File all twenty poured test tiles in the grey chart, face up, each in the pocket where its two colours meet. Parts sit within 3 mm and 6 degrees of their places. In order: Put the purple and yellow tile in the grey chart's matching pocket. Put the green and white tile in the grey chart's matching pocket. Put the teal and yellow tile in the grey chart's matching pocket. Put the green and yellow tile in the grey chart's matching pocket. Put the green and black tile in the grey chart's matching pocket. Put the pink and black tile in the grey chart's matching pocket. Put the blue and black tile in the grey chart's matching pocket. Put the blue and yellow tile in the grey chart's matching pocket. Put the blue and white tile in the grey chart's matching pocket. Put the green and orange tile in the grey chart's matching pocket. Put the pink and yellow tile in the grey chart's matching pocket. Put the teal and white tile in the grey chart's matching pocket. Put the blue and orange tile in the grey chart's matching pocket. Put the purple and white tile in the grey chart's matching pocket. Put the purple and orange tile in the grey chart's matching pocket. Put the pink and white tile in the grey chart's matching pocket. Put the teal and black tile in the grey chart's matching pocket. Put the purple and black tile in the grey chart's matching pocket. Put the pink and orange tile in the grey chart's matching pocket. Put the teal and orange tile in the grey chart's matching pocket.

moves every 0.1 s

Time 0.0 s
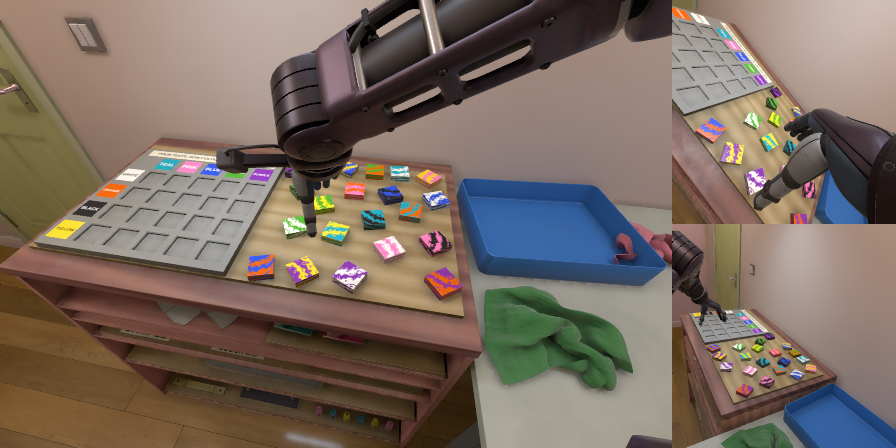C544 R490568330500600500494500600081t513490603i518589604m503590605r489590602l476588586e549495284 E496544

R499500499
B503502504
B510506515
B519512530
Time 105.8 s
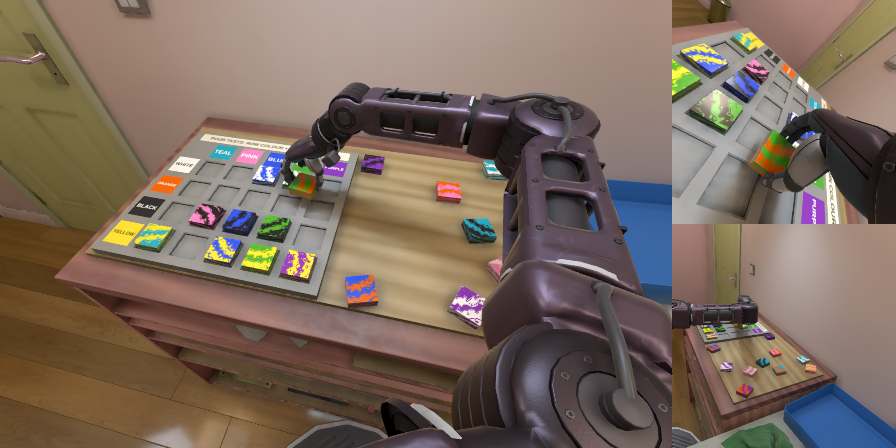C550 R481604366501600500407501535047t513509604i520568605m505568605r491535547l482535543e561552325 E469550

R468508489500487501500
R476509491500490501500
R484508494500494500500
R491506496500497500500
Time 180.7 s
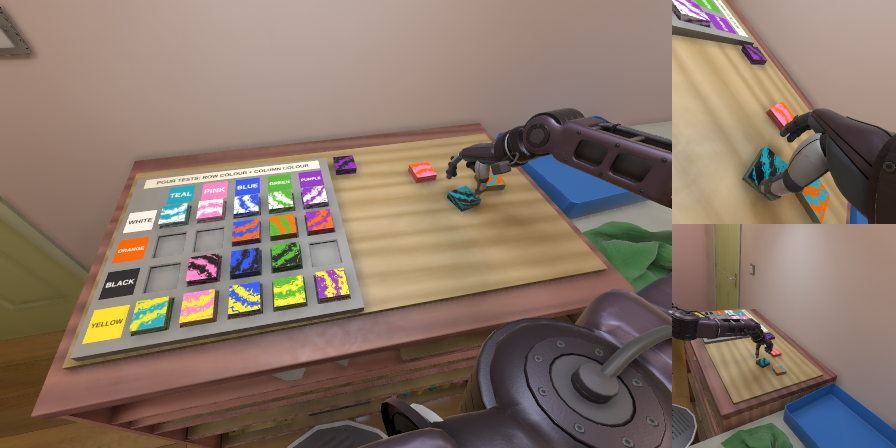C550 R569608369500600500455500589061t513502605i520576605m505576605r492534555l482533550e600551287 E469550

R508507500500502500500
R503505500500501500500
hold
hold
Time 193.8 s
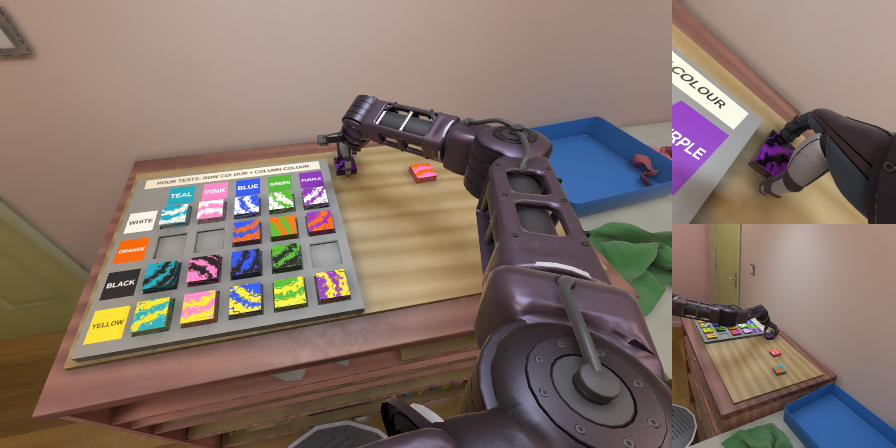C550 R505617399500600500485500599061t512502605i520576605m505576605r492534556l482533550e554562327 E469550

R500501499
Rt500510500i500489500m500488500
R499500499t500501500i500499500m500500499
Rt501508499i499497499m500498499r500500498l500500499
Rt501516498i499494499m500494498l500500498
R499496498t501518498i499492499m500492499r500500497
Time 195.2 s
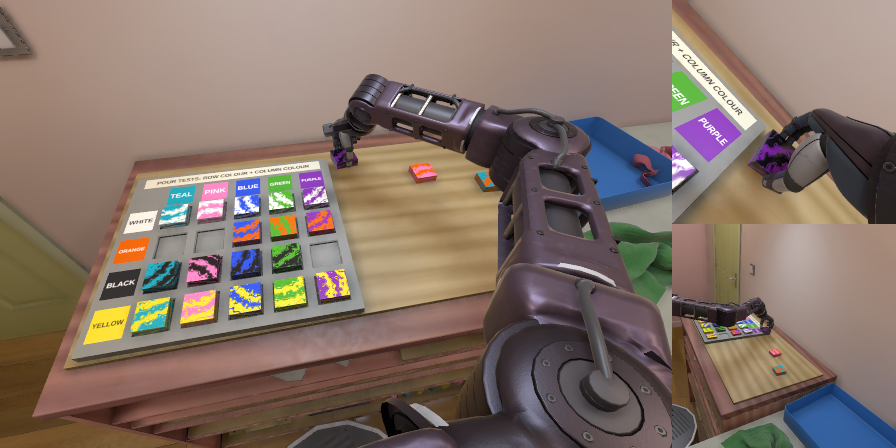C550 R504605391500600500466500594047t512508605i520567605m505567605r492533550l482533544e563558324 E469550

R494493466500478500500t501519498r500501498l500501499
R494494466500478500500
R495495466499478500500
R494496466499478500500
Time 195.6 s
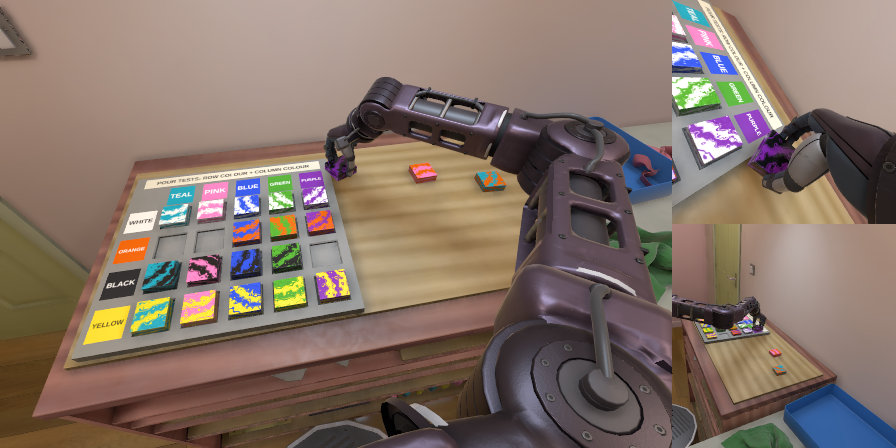C550 R501603378500600501440500580047t512508605i520567605m505567605r492534548l482534543e570557320 E469550

R494498466499478500500i500490499r499501499l500501500e515495491
R494499466500478500500
R495499466500478500500
R494499466499478500500
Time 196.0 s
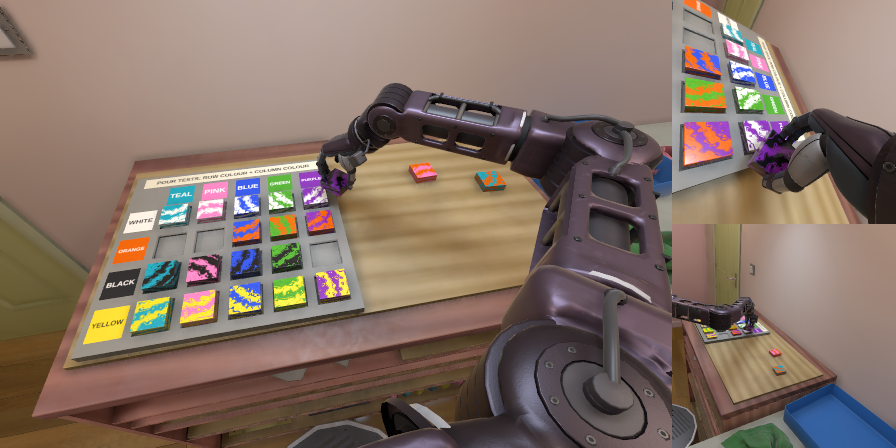C550 R499602366500600501420500559047t512508605i520567605m506567605r491535547l482535543e575556317 E469550

R494500466499478500500
R494501467499479500500
R494501467500479500500
R494502466500478500500t502520498m499490498r500501499l500501499
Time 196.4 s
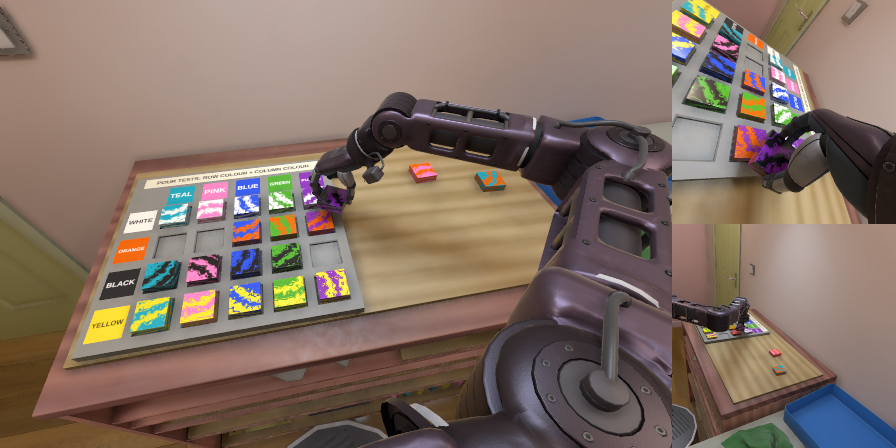C550 R497602353500600500406500535047t512508605i520567605m506567605r491535547l482535543e577556315 E469550

R494503466500478500500
R494504467499478500500
R494505467499479500500
R494506470500480500500
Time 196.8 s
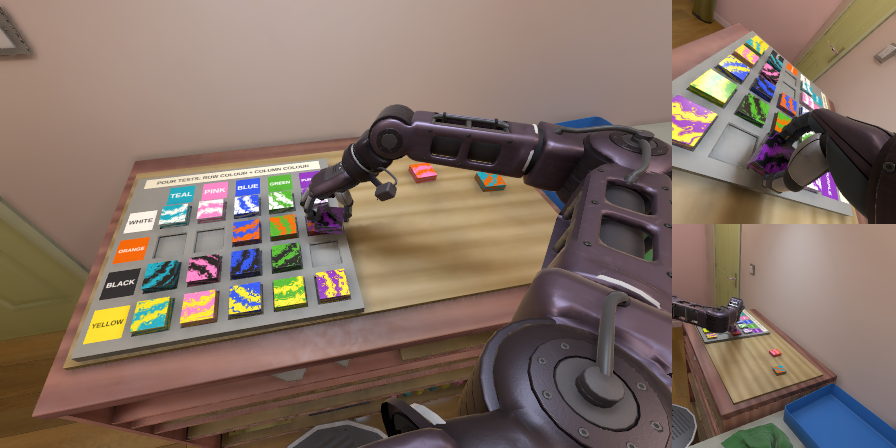C550 R495604341500600500400500506047t513508605i520567605m505567605r491536547l482536542e578557314 E469550

R495507474500483500500
R496508480500487500500
R497509484499490500500
R498509489499493500500
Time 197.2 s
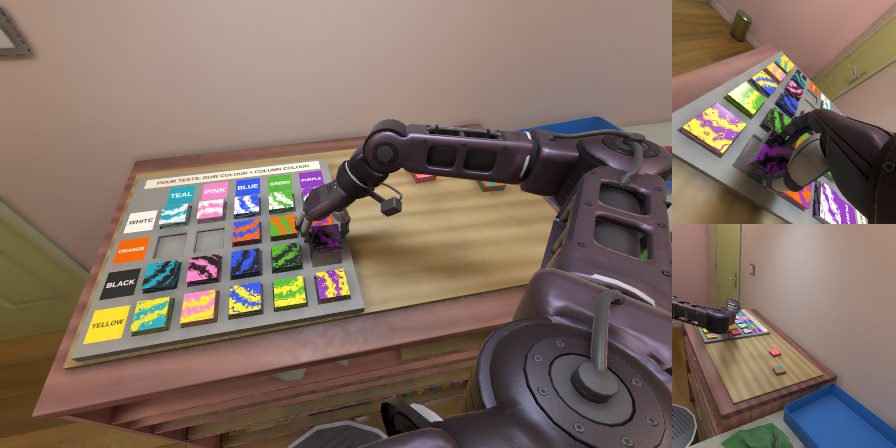C550 R494607332500600500401500487047t513508605i520567605m505567605r491536547l482536542e578558315 E469550

R498508493
R499504496500498500500
R499502498
hold
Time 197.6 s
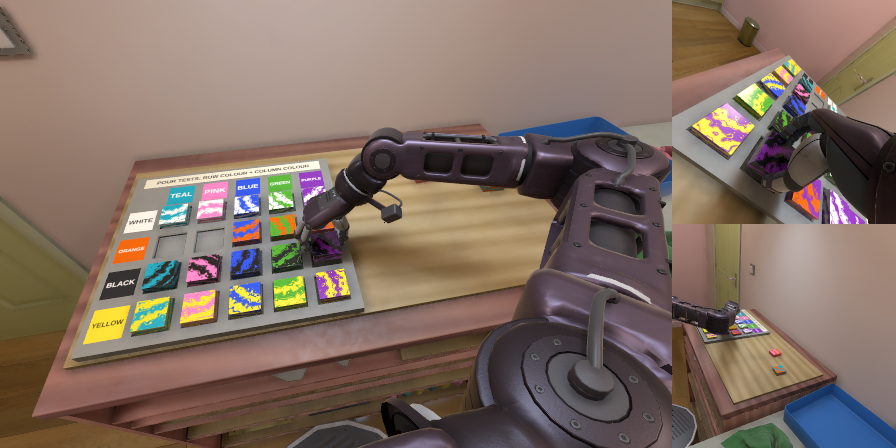C550 R493609331500600500402500482047t513508605i520567605m505567605r491536547l482536542e577559315 E469550

hold
hold
hold
R499500500
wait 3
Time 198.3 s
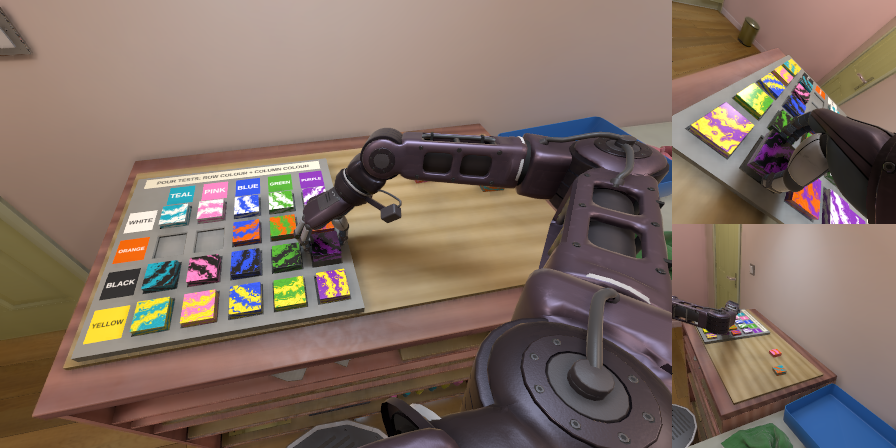C550 R493610331500600500402500482047t513508605i520567605m505567605r491536547l482536542e577559315 E469550

R499504500
R499509500500501500500
R499512500
R499510500
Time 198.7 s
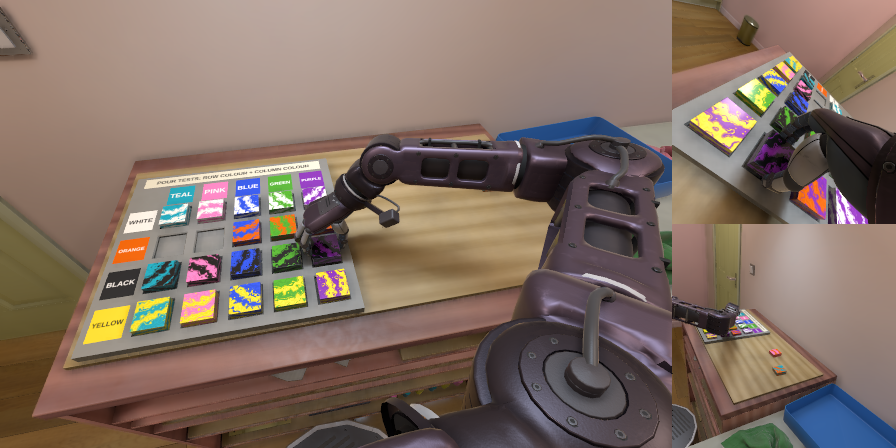C550 R493613331500600500401500483047t513508605i520567605m505567605r491536547l482536542e577560315 E469550

R499507499
R499505499
hold
hold
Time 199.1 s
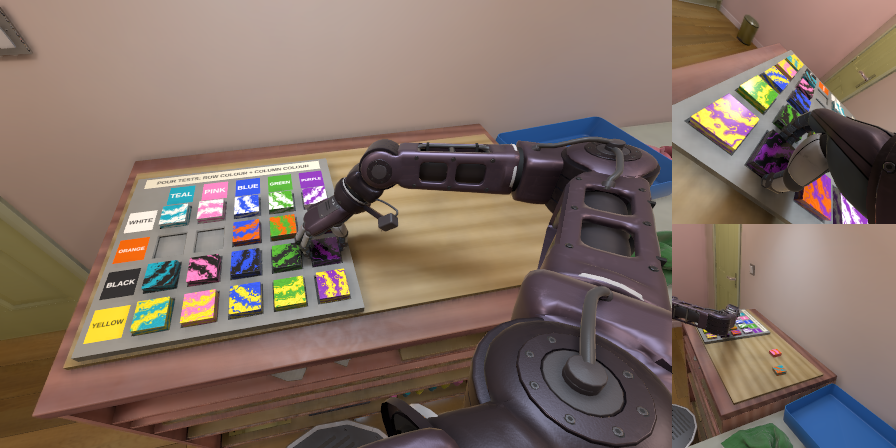C550 R493615331500600500401500483047t513508605i520567605m505567605r491536547l482536542e577560316 E469550

hold
R499501499t500510500i499495500m500495499
R499502499t501500500i500499500m500499500
Rt500498500i500502500m500502500
Rt500497500i500505500m500505500
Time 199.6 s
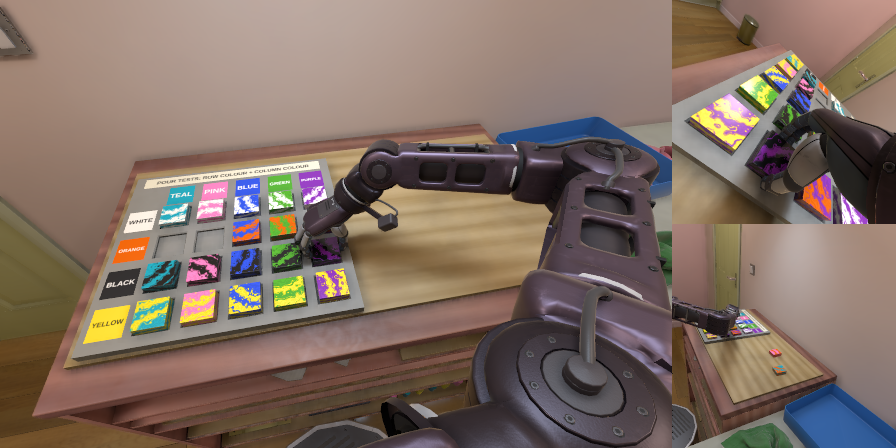C550 R493615331500600500401500483050t513505605i520568605m505567605r491536547l482536542e576560316 E469550

R500501500t500495500i500510500m500510500r500500501l500499501
R500498500t500494500i500510500m500511500r500498505l500498504
R499491500i500509499m500510500r500499504l500499503
R500482500501501500500t499500500i500502500r500498504l501499505
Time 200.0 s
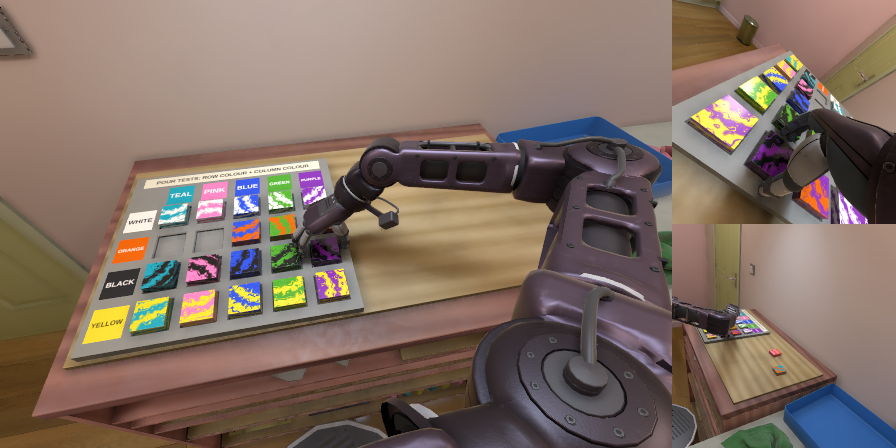C550 R493613331500600500401500483067t513499605i520579605m505579605r491534551l481534545e577560315 E469550

R507477507501506500500t500503500i500499500m500499500r500500504l500500503
R515478515500511500500i500497500m500497500
R522483523500516500500r500501503l500500501
R526489526500519500500m500498500r500500502
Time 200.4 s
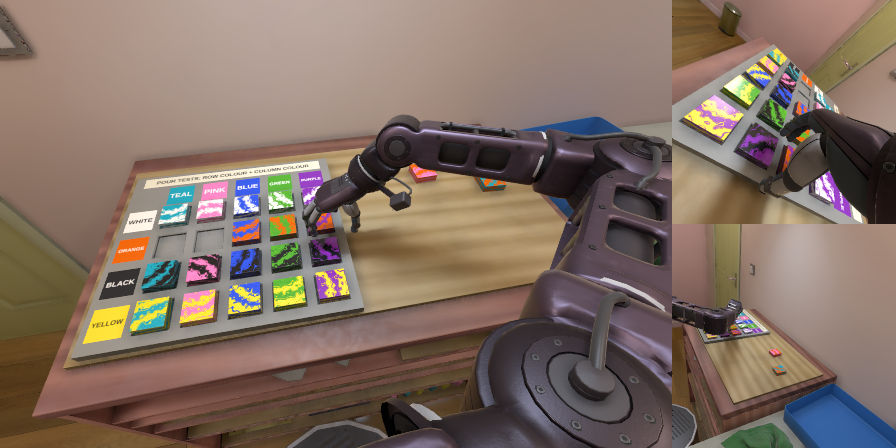C550 R499605338500600500400500499061t513502605i520576605m505577605r492534555l481534548e581557312 E469550

R527492528500521499500l501500501
R527494529500521499500
R527496529500520500500l500500501
R527497529500520500500l500499501
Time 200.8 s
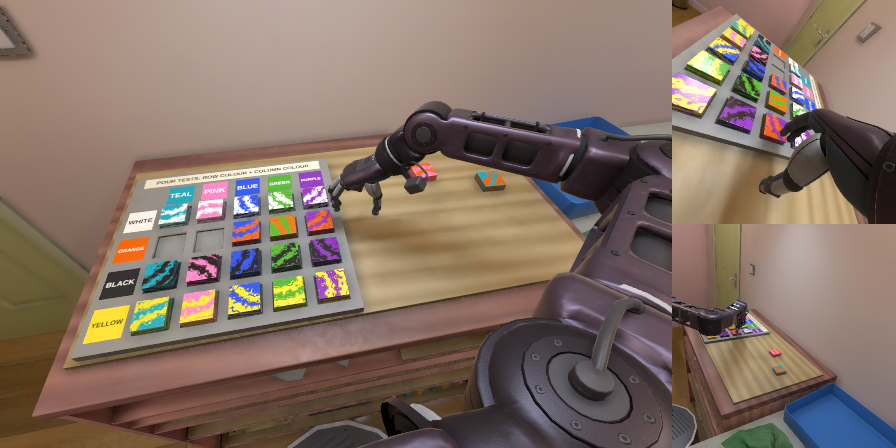C550 R510603349500600500403500526061t513503605i520576605m505576605r492534555l482534549e586555307 E469550

R528498528500521500500
R527498528501521500500
R527499528501521500500
R527499528500520499500
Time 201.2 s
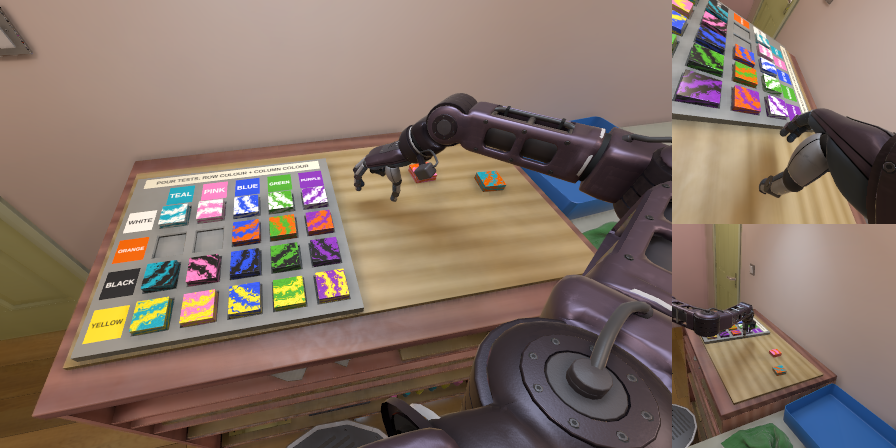C550 R521603360500600500414500552061t513503605i520576605m505576605r492534555l482533550e589554304 E469550

R527500529500520499500
R527501529500520500500
R527501528501520500500
R527502528501521500500
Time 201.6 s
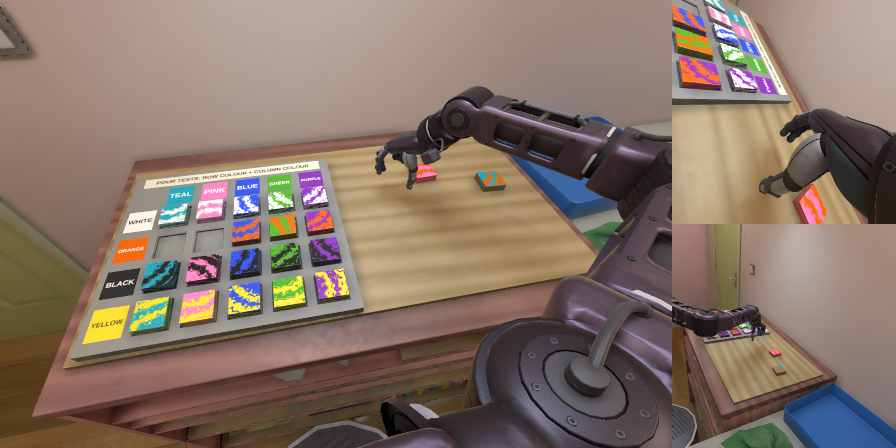C550 R532603371500600500431500572061t513503605i520576605m505576605r492534555l482533550e590554303 E469550

R527502528501521499500
R527504529500521499500
R527504528500520500500
R526506528500520500500e494500508
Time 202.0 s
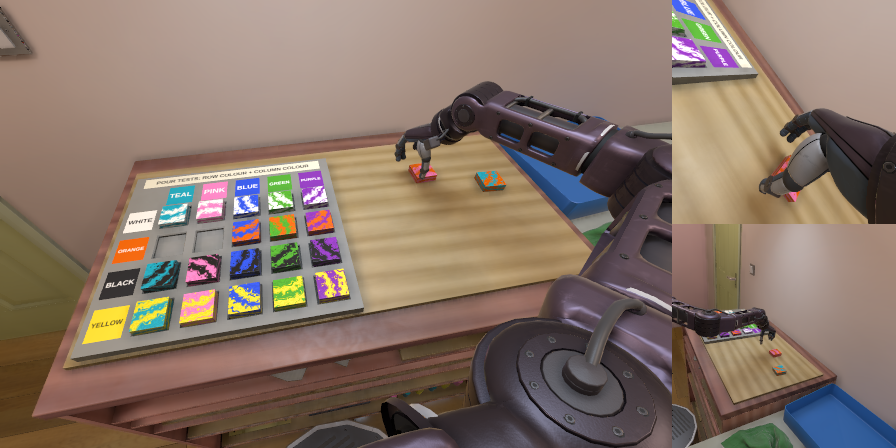C550 R543605382500600500453500588061t513503605i520576605m505576605r492534555l482533550e588555305 E469550

R524506525501518500500e494500508
R521507522501516499500e493501508
R517508517501513499500e494503507
R513509514500510499500
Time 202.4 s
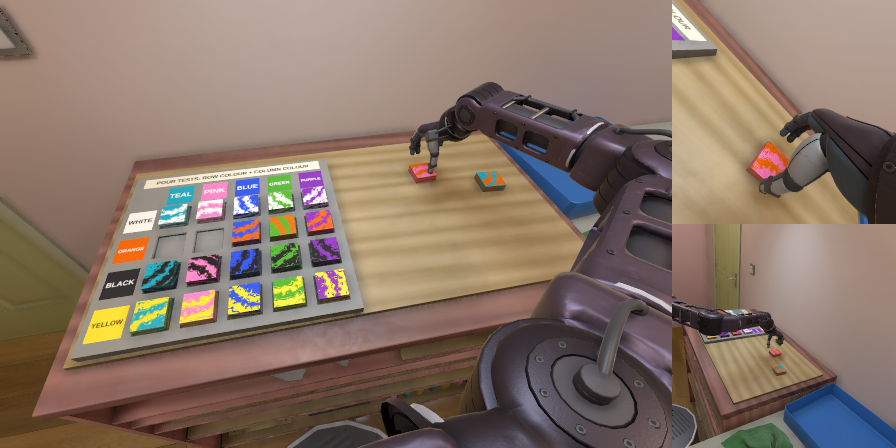C550 R551608390500600500472500596061t513503605i520576605m505576605r492534555l482533550e586555308 E469550

R507508508500506500500
R504507504500504500500
R501504501
hold
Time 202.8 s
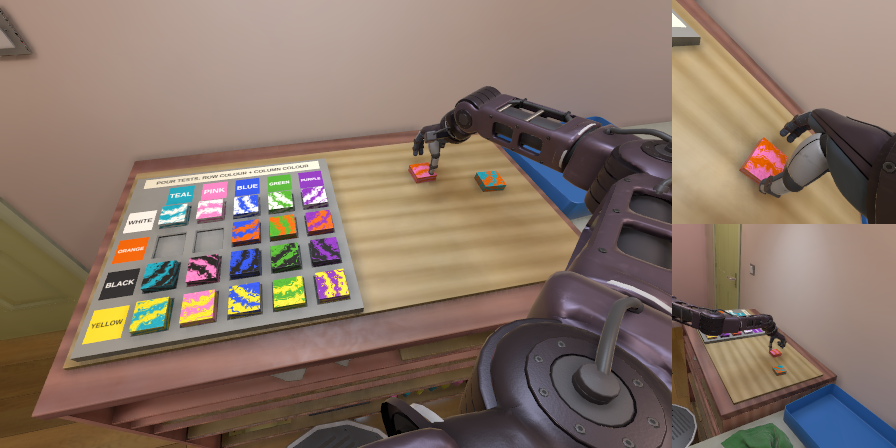C550 R553610393500600500477500597061t513503605i520576605m505576605r492534555l482533550e584556309 E469550

R499500499
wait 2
R499507499
R499514499
R499517499
